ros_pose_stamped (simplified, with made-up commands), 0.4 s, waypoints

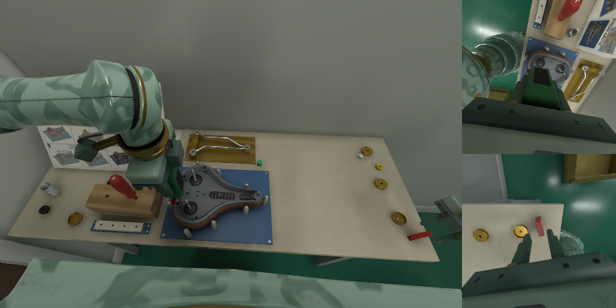R 282 -516 67, 0 0 -100, -97 -23 0, 32. L 298 143 248, 0 1 -100, 100 7 0, 42. Base. Camera 123 5 616, 56 4 -83, 6 -100 0
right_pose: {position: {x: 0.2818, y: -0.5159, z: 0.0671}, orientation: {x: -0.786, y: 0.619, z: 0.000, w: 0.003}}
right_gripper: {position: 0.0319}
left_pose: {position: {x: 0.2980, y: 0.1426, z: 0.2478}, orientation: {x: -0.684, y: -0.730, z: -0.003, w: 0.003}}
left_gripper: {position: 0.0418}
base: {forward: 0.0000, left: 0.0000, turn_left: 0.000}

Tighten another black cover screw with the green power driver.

right_pose: {position: {x: 0.2816, y: -0.5161, z: 0.0667}, orientation: {x: -0.786, y: 0.619, z: 0.000, w: 0.003}}
left_pose: {position: {x: 0.3102, y: 0.1624, z: 0.2492}, orientation: {x: -0.682, y: -0.731, z: -0.003, w: 0.003}}
left_gripper: {position: 0.0313}
base: {forward: -0.0001, left: 0.0000, turn_left: 0.000}
